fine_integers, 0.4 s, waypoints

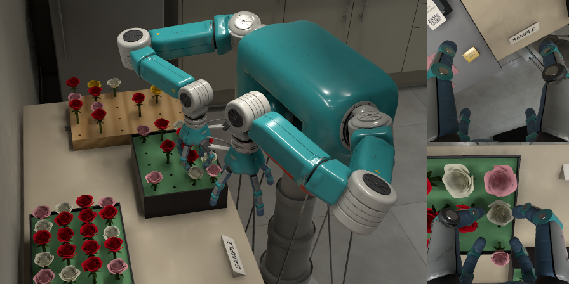R 285 -115 121, 1 0 -100, 88 47 1, 53, tips 0 -33 123, 34 0 123, 0 33 123, -34 0 123. L 349 228 305, -1 0 -100, 0 -100 0, 126, tips 0 73 123, 73 0 123, 0 -73 123, -73 0 123. Base. Camera 951 1118 1259, -40 -68 -61, -87 49 3
28528,-11476,12125,16100,26938,109,5347,0,-3348,12330,3379,0,12327,0,3338,12296,-3375,0,12277,34936,22787,30499,31409,-1,-83,12610,0,7272,12312,7281,0,12308,0,-7281,12308,-7280,0,12308,0,0,0

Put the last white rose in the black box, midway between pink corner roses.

31949,-18825,15414,16116,26936,90,5364,0,-3383,12280,3317,0,12333,0,3398,12327,-3433,0,12318,34924,22749,30506,31412,-2,-77,12610,0,7274,12311,7281,0,12307,0,-7281,12308,-7280,0,12308,-1,-1,5
